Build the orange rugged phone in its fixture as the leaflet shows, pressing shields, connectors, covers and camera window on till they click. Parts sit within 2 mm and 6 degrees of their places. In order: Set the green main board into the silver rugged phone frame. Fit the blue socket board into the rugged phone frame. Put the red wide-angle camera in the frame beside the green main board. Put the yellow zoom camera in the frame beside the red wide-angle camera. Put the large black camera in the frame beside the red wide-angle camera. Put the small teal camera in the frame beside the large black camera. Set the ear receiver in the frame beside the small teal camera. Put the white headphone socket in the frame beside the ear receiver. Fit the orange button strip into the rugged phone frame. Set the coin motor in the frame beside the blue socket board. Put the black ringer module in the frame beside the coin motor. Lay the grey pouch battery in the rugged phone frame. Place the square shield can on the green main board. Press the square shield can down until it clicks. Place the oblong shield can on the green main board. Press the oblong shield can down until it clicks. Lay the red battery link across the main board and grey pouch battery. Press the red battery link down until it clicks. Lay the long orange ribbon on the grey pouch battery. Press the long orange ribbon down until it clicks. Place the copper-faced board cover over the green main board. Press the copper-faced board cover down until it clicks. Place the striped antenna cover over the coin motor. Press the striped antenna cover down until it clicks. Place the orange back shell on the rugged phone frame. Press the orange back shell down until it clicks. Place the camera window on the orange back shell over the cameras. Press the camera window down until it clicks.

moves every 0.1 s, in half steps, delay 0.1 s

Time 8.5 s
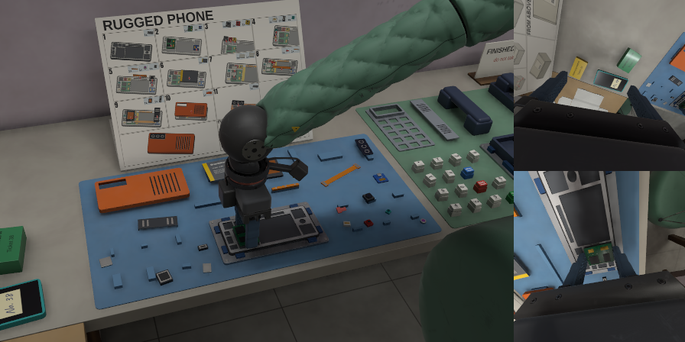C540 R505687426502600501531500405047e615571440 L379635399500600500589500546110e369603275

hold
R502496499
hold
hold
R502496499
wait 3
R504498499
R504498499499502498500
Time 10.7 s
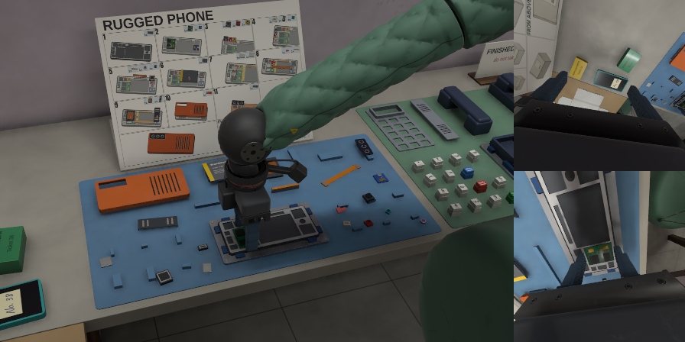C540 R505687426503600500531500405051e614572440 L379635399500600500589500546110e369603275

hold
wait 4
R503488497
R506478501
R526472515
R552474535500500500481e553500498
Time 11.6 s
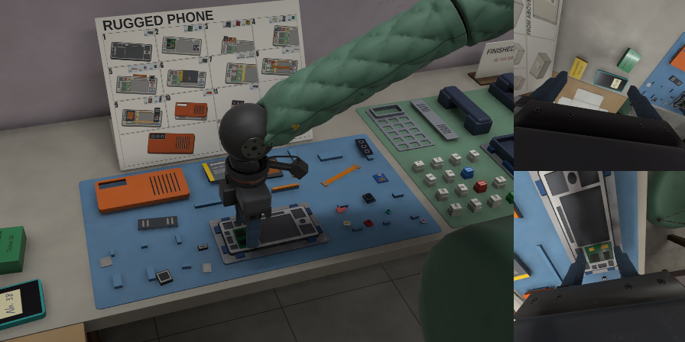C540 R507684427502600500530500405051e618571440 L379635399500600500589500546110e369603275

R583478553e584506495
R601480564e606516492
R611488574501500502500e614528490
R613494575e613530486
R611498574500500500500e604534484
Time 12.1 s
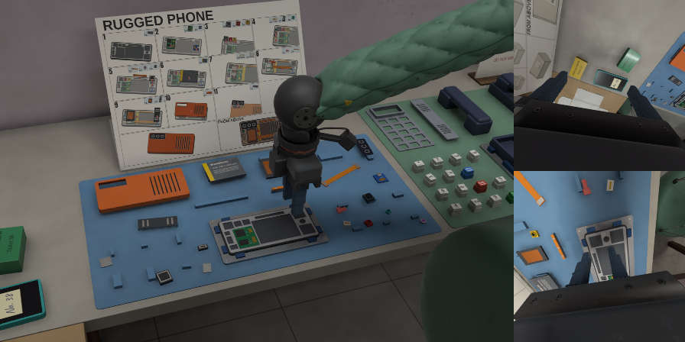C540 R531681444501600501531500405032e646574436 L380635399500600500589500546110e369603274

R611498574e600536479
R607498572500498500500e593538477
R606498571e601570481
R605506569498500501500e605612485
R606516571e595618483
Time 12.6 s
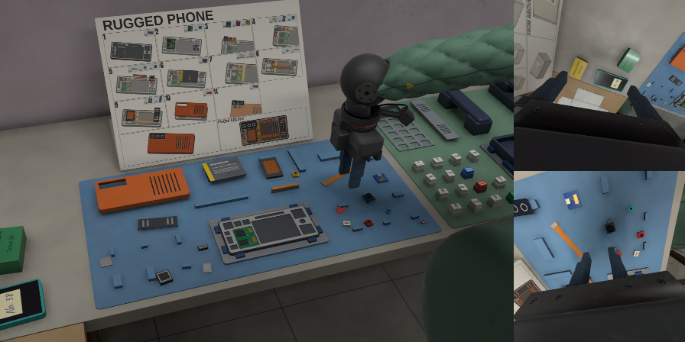C540 R559681462500600500531500405032e676590429 L379635398500600500589500546110e369603274

R591522559e564580483
R563522541e539550488
R531518518e513536500
R509514505e498524507
Re491514511
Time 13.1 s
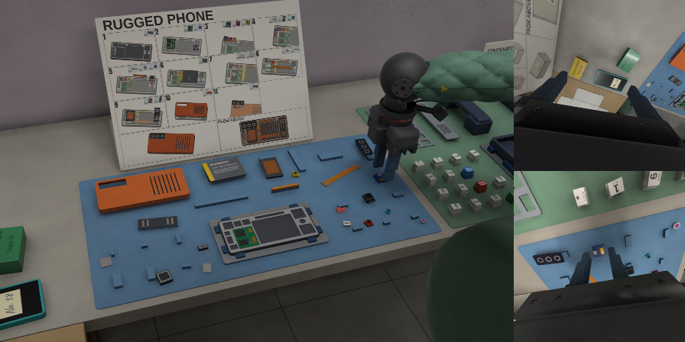C540 R574687472500600499531499405032e688605425 L380635399500600500589500546110e369603274

R499500498
hold
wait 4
R500498497
hold
hold
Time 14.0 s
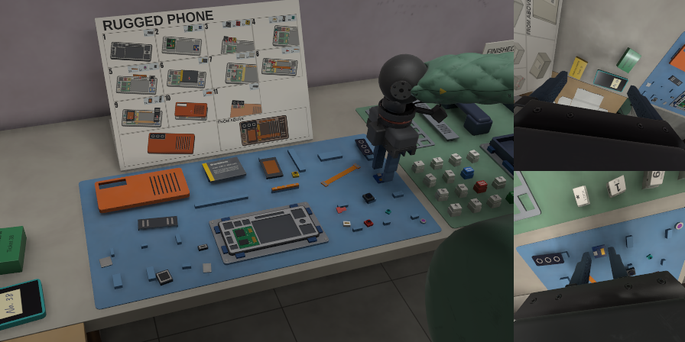C540 R574687472500600499531499405032e688606425 L380635399500600500589500546110e369603274

hold
R500506497
R500512497
R500512497
R500506500
hold
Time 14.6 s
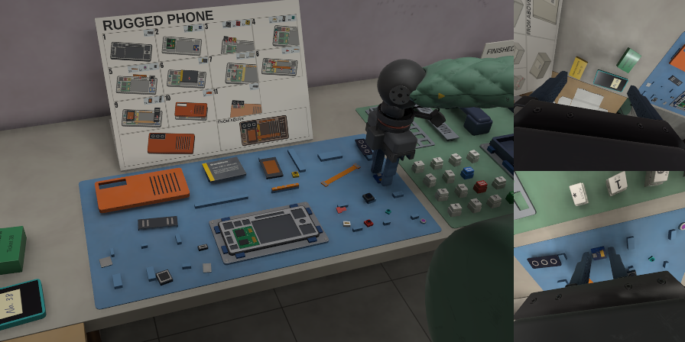C540 R573690472500600499531499405032e688607425 L380635399500600500589500546110e369603274

hold
R502496499501500502488
hold
hold
R500498497
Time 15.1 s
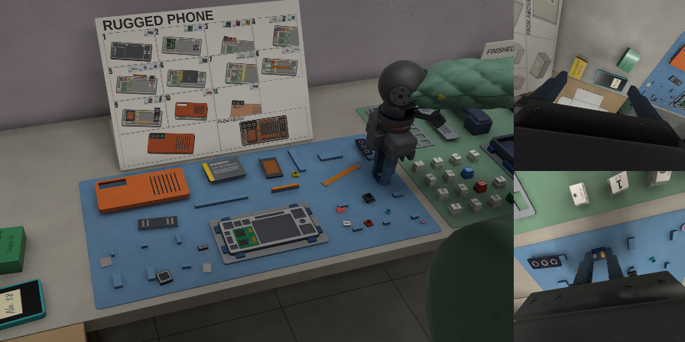C540 R574690472500600500531500405024e688607425 L380635399500600500589500546110e369603274

hold
R500500497500500500496
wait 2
R502492499
R499480496500504500500
R485464482500520500500e479482509
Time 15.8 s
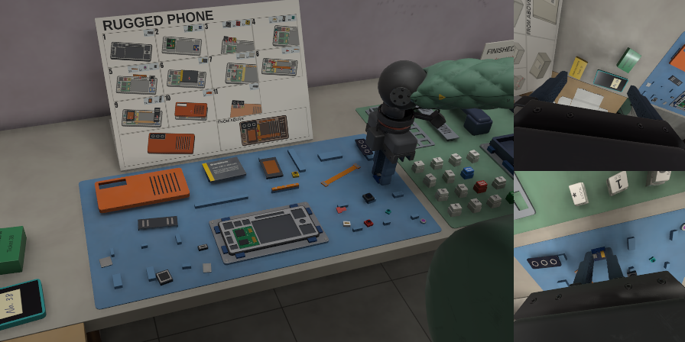C540 R574689472500600500531500405020e689607425 L380635399500600500589500546110e369603275

R464454463500540500500e470472514
R460464458500544500500
R477484475
hold
R502498499500500500500
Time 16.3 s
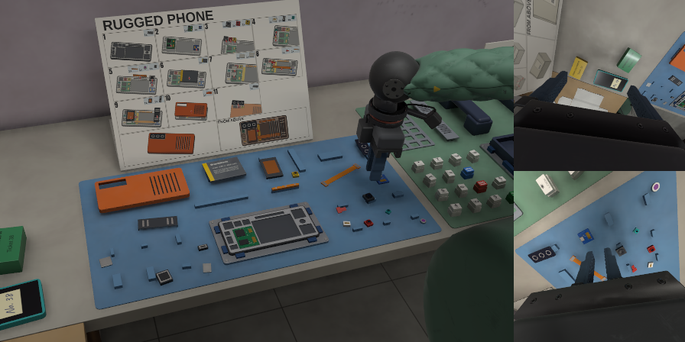C540 R567682465500600500507500400020e685602426 L379635399500600500589500546110e369603275

hold
hold
R516500510500484500513
R529502523500470500500
R535510526500466500500
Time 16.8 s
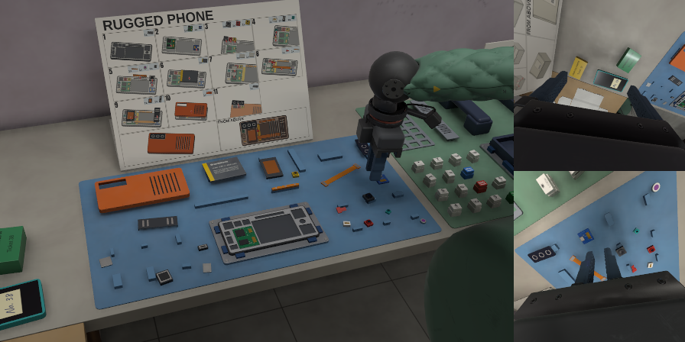C540 R569683467500600500514500401033e687604425 L379635399500600500589500546110e369603275

R532518523500470500500
R519518513500480500500
R507512505
hold
R500500497
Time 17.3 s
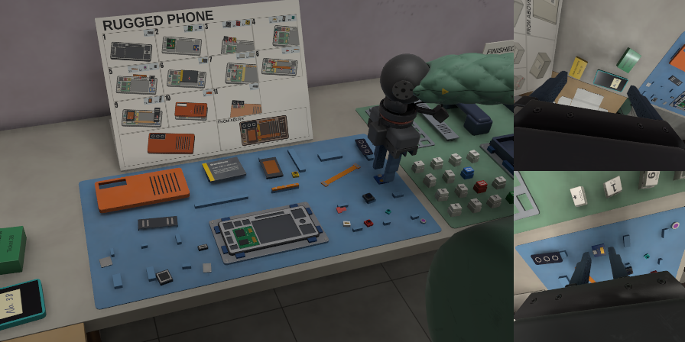C540 R574687471500600500531500405033e689606424 L380635399500600500589500546110e369603275

hold
hold
hold
hold
R500506500
R500514500
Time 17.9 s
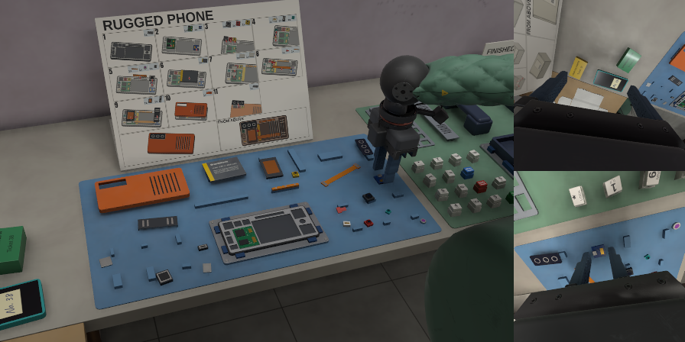C540 R574688471500600500531500405033e689607425 L380635399500600500589500546110e369603275

R502514499
R502508499
hold
hold
R502496499500502500488
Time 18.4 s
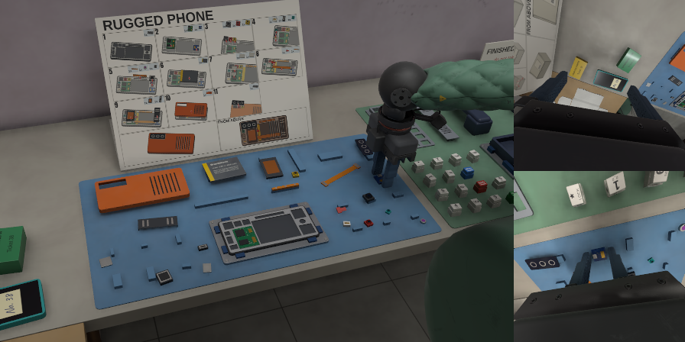C540 R574690471500600500531500405033e689607425 L380635399500600500589500546110e369603275

Re488492507
hold
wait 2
R500498497500500500496
R500500497
hold
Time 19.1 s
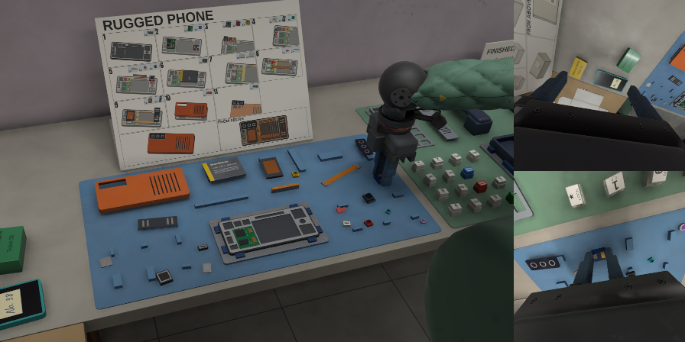C540 R574690471500600500530500405023e689606425 L380635399500600500589500546110e369603275

hold
R502490499
R497480497500502500500
R483466483500518500500
R465458464500538500500
R444458442500562500500e458470522
R428466427500578500500e443466529
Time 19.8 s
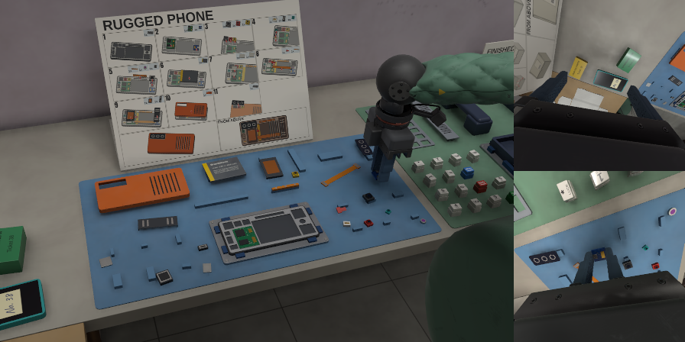C540 R569684466500600500512500401023e685603426 L380635399500600500589500546110e369603274

R423482424500584500500e434468534
R422494422500586500500e427474537
R422498422500588500500e421470537
R425498422500588500500e417472535
R423502424498588501500e412474535
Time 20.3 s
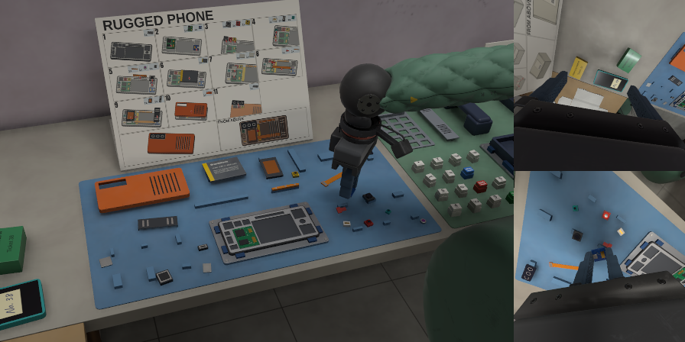C540 R548681447500600500439500421023e668594434 L380635399500600500589500546110e369603275

R428510427498582501500e410480533
R442518439500568500500
R460522458500548500500
R479520478500526503500
R496514493
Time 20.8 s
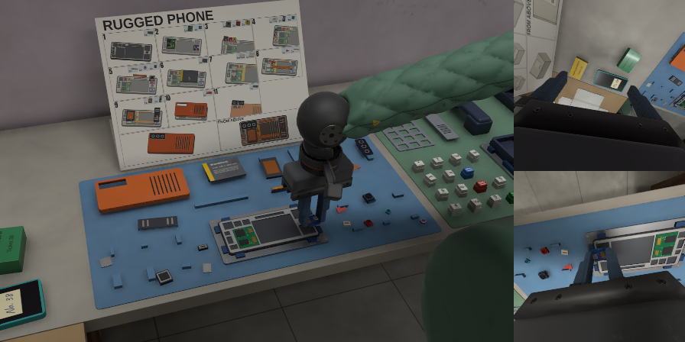C540 R533685432501600500405500468023e652591440 L379635399500600500589500546110e369603275

hold
R503500500500500500500
hold
hold
hold
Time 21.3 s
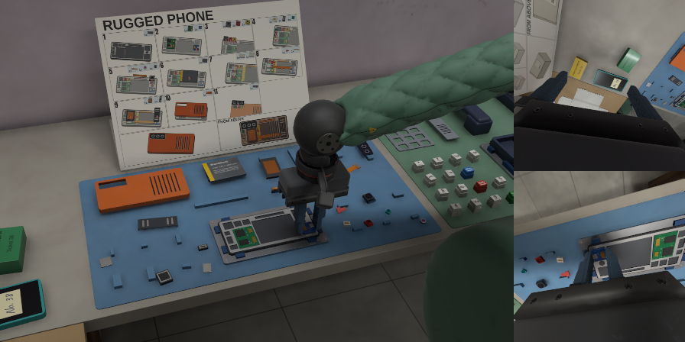C540 R532687431500600500405500470023e652592440 L379635398500600500589500546110e369603274

hold
R506496501
R506498501
R506498501
hold
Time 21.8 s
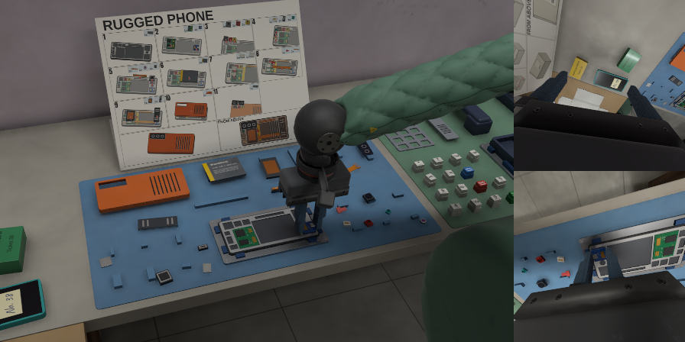C540 R533687432500600500405500470023e653592440 L379635399500600500589500546110e369603274

hold
hold
R502498499499500498500
R499498498496500498500
R500500500
hold
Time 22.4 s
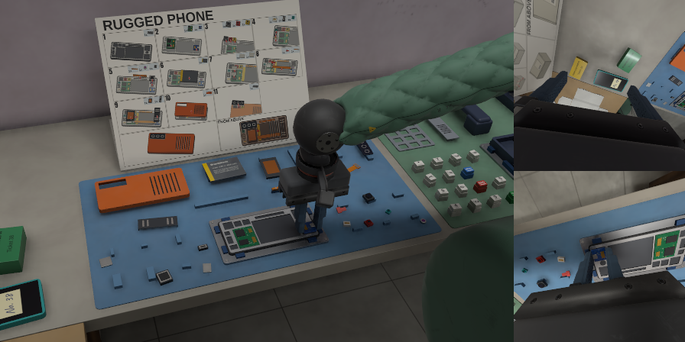C540 R533687432501600498405500470023e652592441 L379635399500600500589500546110e369603274

R503502497
hold
hold
R503498500
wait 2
R502498499500500500510
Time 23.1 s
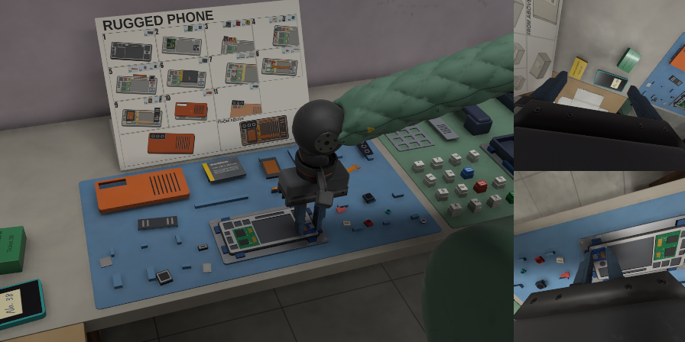C540 R533688432501600498405500470023e652592441 L379635399500600500589500546110e369603274

R502498499500500500504
hold
hold
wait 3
R503488500
R504480499500496500500
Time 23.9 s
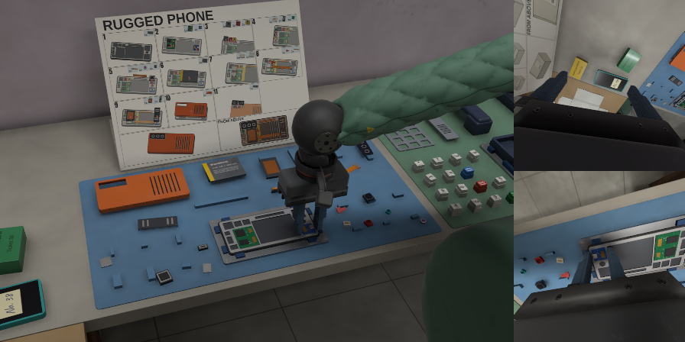C540 R533688432501600498405500470027e652592441 L379635399500600500589500546110e369603274

R514476501501478502500e509494495
R528478505501456502494e522502492
R543480511501432502500e539510488
R554486512500414503500e554518484
R558492514500406503500
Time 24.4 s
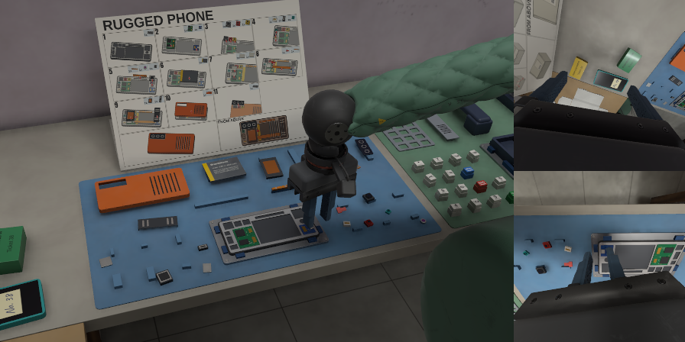C540 R539682433501600499422500437021e662592437 L379635399500600500589500546110e369603275

R558496514501404502500
R557498512501406502500e551522480
R557500512500404500500
R557502512500404500500
R557508512503406500500e547528479
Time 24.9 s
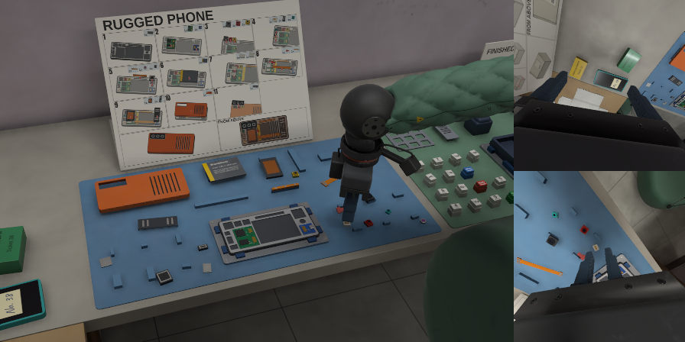C540 R554682437500600499497499400021e678599430 L379635399500600500589500546110e369603274

R547514510503424500500e536522483
R532516507500446500500e519516492
R517516504500470500500
R506512501
hold
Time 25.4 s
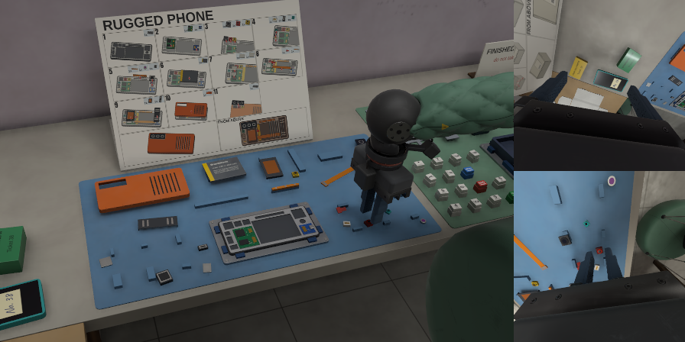C540 R562686439500600500546500411021e685603427 L380635399500600500589500546110e369603275

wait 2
R502498499
hold
R499498498
R499498498
hold
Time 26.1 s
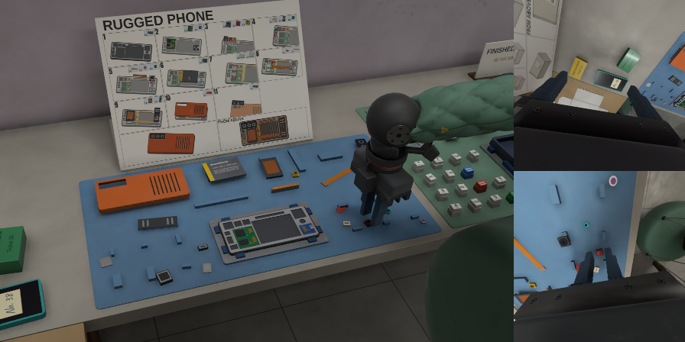C540 R562687439500600500546500411021e685603427 L380635399500600500589500546110e369603275

hold
hold
R500506497
R500514497
R502514499
R502508499
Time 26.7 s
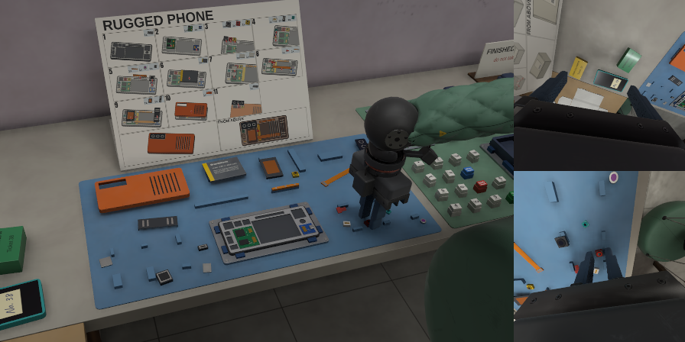C540 R562689439500600500546500411021e684604427 L380635399500600500589500546110e369603275

hold
hold
R502496499500500500488
hold
hold
hold
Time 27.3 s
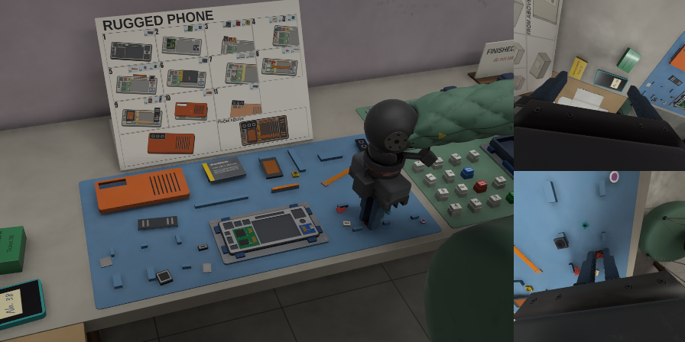C540 R562690439500600500546500411012e684604427 L380635399500600500589500546110e369603275

hold
R502500499
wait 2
R502492499
R496482498500498500500
R473466496500484500500
R448456494500466500500e441468529
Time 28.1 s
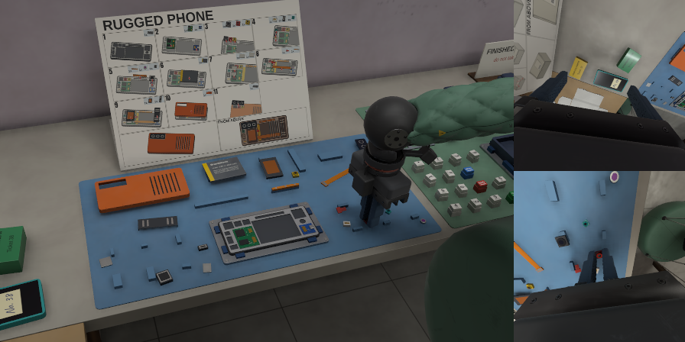C540 R560687439500600500550500413012e683603428 L380635399500600500589500546110e369603275

R415456492500444500500e407460544
R396468491500430500500e389464551
R386482488500422500500e373476554
R386492488500422500500e372486550
R386496488500422500500e373490544
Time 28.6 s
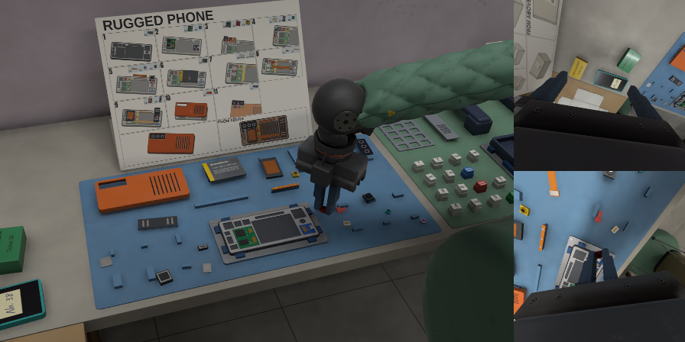C540 R534680437501600500590499457012e656595440 L379635399500600500589500546110e369603275

R386500488501424502500e373498538
R387504490501424502500e376508533
R390512490498426501500e378516529
R411518491498438501500
R441522495501458502500
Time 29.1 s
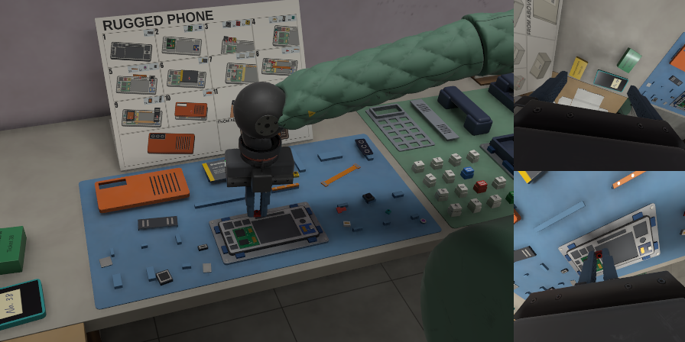C540 R505683435501600499598499521012e627595447 L379635399500600500589500546110e369603275

R471520496501478502500
R493514498
hold
R503500500
hold
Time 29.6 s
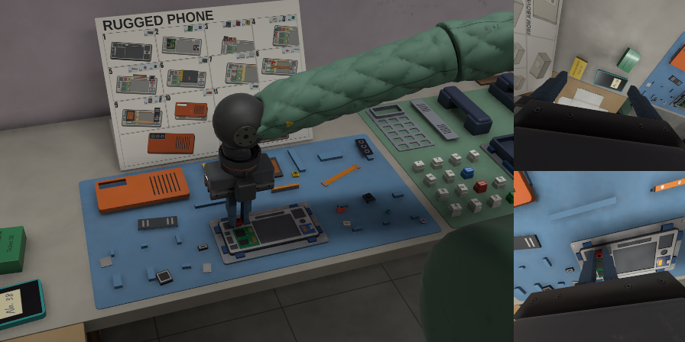C540 R501686434500600500595500530012e622597448 L380635398500600500589500546110e369603274

hold
hold
R504498499
R504500499
hold
R502500499
